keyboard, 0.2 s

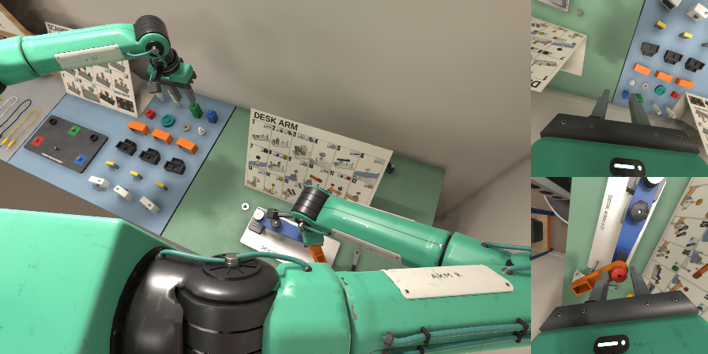R 32 806 205, 0 100 0, -7 0 100, 39. L -310 647 572, 0 100 0, -95 0 30, 37. Base. Camera 968, -10 90 42, 99 11 0

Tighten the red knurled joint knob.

R> q22
